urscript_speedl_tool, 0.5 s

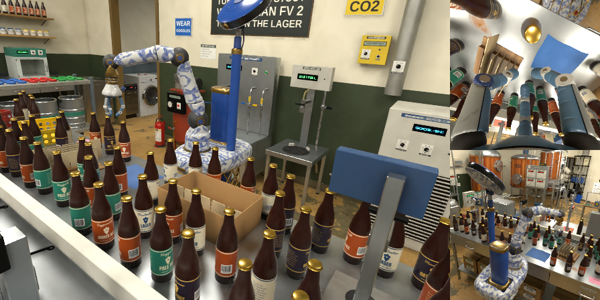R -552 352 1416, -4 100 -2, 70 2 -72, 26, tips 0 -21 147, 19 10 146, -18 11 146. Base. Camera 632, 2 34 94, 100 -5 0

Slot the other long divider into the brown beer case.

speedl(in_tool([0.001, 0.001, -0.001, 0.00, 0.00, 0.00]), a=5)
rq_move(208)
set_thumb([0.000, 0.000, 0.000])
set_index([0.000, 0.000, 0.000])
set_middle([0.000, 0.000, 0.000])
set_base([0.012, -0.044, 0.001])
